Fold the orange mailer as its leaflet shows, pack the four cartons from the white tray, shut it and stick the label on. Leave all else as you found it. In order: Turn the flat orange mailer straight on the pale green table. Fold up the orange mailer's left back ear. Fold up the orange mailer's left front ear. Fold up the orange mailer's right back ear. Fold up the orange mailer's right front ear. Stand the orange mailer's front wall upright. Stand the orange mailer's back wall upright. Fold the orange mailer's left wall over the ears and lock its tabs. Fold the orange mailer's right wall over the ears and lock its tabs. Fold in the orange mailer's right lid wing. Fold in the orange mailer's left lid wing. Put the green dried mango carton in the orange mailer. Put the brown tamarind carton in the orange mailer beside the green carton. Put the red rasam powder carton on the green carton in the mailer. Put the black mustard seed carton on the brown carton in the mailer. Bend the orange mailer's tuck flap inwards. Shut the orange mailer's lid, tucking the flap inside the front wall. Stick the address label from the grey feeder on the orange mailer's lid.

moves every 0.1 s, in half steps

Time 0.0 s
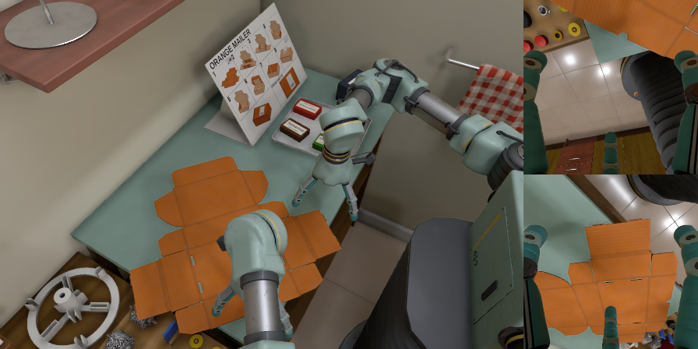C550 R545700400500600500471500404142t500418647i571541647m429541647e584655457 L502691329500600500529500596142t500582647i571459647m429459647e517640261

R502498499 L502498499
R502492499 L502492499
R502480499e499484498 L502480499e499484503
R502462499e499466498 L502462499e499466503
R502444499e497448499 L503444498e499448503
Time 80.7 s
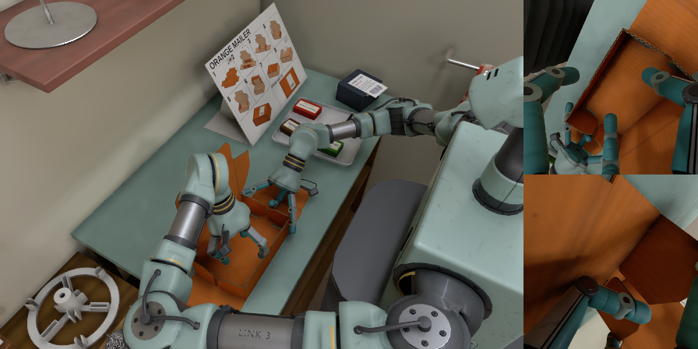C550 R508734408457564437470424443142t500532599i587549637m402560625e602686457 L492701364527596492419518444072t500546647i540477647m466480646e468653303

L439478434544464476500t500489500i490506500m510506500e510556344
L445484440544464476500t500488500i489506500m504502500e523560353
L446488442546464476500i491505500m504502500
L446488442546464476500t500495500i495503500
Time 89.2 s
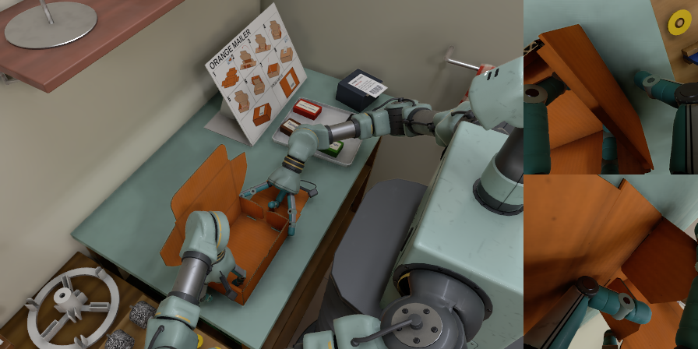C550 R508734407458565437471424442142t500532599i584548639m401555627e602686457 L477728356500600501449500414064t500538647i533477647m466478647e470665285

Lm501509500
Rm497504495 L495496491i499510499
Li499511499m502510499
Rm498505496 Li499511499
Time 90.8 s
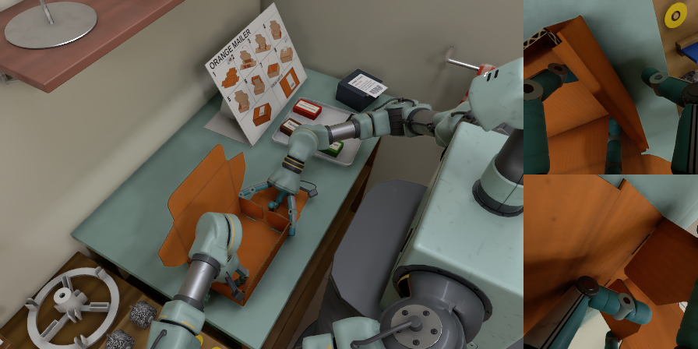C550 R508734407457565437471424442142t500532599i586548638m402558626e602686457 L477724357487599508453501412077t500547647i543482646m457483646e470665284

Ri497500502m504495505 L500440500527488540500i503501500m501495501e479434489
Rm504494506 L494454490523490533500i500498500m503494501e474410488
Rm505494505 L490472480516494523500i498497500e477410486
Ri496499502m504496504 L491488477m502498500e486438481
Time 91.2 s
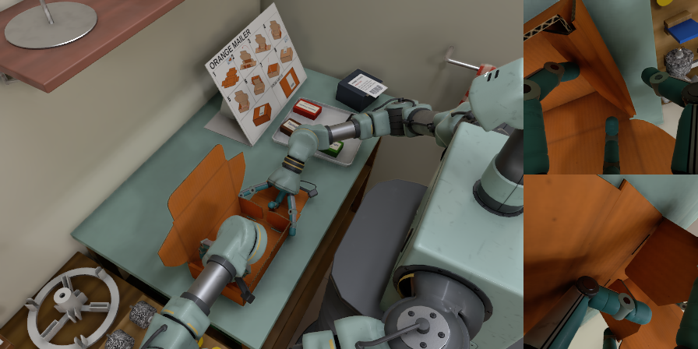C550 R508734407457565437471424442142t500532599i587549638m404553629e602686457 L476716357467593519457503410080t500547647i545479646m458477647e467654282

Rm504500502 L491496477i498500500e495466480
L493502481i497500500e500490481
L494506487i497501500e500494488
L498512492500500500500i497502500e500496496
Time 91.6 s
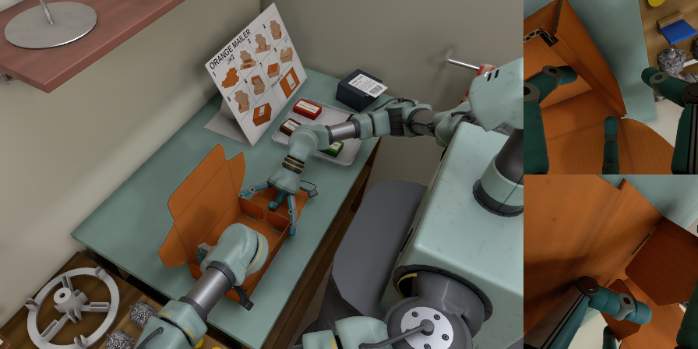C550 R508734407457565437471424442142t500532599i586548638m406552630e602686457 L475716354465592520458504409080t500547647i543475646m459477646e466650279

L498516497i497503500e498494501
L499520498i497503500e499496505
L500520500i497504501e498494508
L502518499e499496510
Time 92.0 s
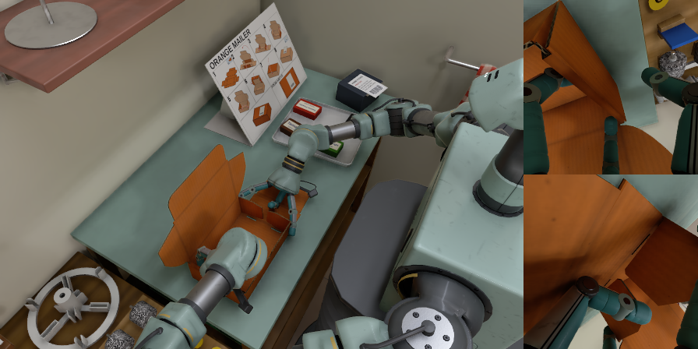C550 R508734407457565437471424442142t500532599i586548638m406552630e602686457 L475719353466592521458505409078t500547647i540475646m459476646e466649280

L502512499e500498507
L502508499i500504500e500502504
L503498501e499496505
L504482502i501503500
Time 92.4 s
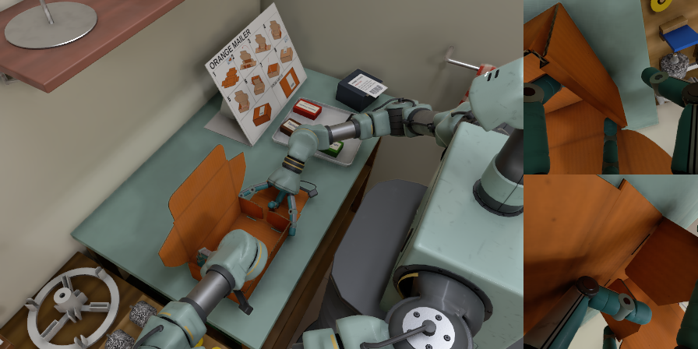C550 R508734407457565437471424442142t500532599i586548638m406552630e602686457 L475720353465592521458505409077t500547647i539477647m459476646e466648280

L508466509499500498500i502503500
L514458522494502494500
L518460529492504491500
L515472524492504491500
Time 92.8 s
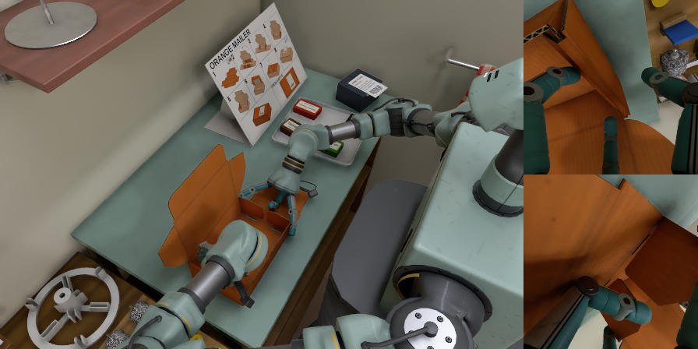C550 R508734407457565437471424442142t500532599i586548637m406552630e602686457 L476716356467593519458504409078t500547647i541477647m459476646e465645283

L511484514
Li501501499
Li501500499
Li501499500
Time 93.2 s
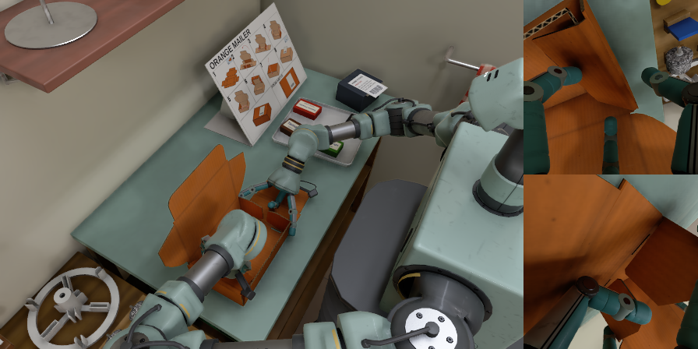C550 R508734407457565437471424442142t500532599i586548637m406552630e602686457 L477714357470594517457503410077t500547647i540479646m459476646e465643286

Li502498500
Lt500493500i493502501m507504500
Li489503501
Li489502501
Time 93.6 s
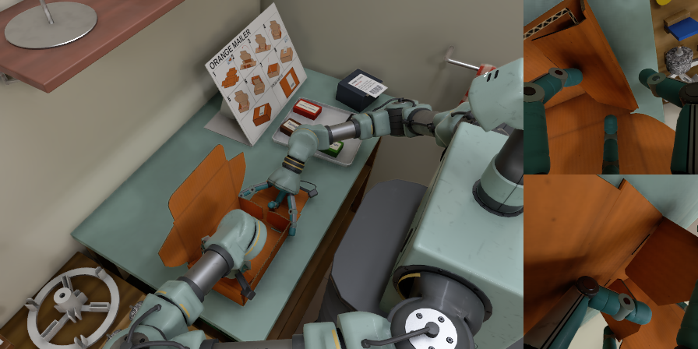C550 R508734407457565437471424442142t500532599i586548637m406552630e602686457 L477714357470594518457503410069t500542647i536479647m463479646e465643286

Li489504500
Lt500499500i493504499
Li498505499
Li506503498
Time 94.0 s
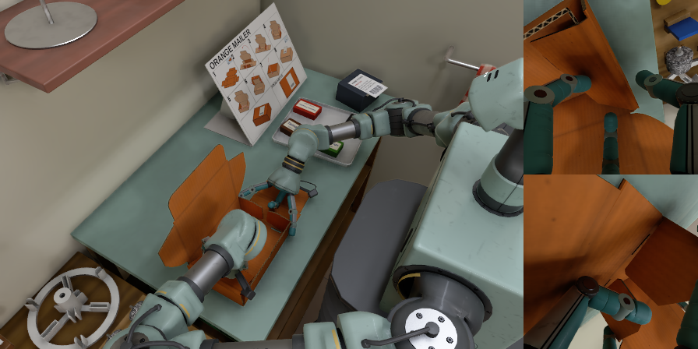C550 R508734407457565437471424442142t500532599i586548637m406552630e602686457 L477714357470594518457503410059t500540647i526482646m465480646e465643286

Li511503498
Li512503499
Li515499500
Li513496502
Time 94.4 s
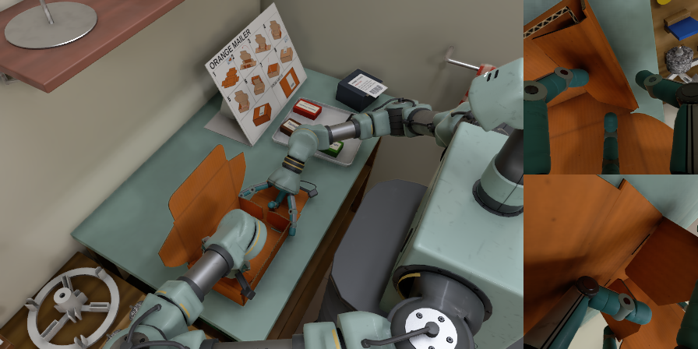C550 R508734407457565437471424442142t500532599i586548637m406552630e602686457 L477714357470594518457503410063t500540647i536484645m465480646e465643286

Li508493502
Li499493502
Li490493502
Li487494501
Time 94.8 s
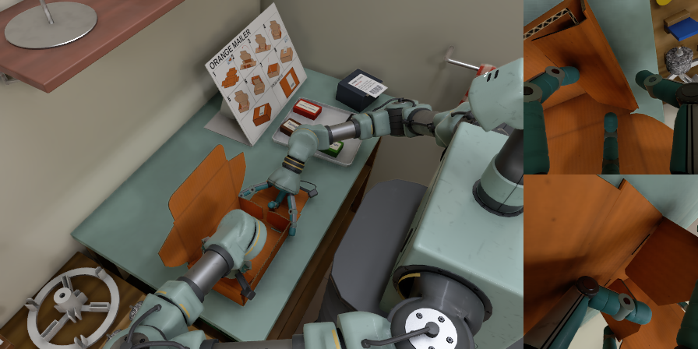C550 R508734407457565437471424442142t500532599i586548638m406552630e602686457 L477714357470594517457503410068t500540647i540475647m465480646e465643286

Li487498500
Li488507499
Li493515497
Li498514498
